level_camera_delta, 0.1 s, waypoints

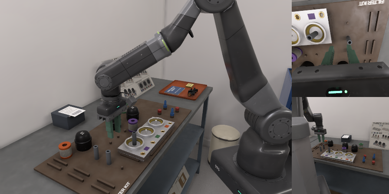R -116 407 649, 0 100 0, -48 0 -88, 33. Base. Camera 543, 0 38 92, 100 0 0

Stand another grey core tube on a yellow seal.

R478547476500500500500 B501500500
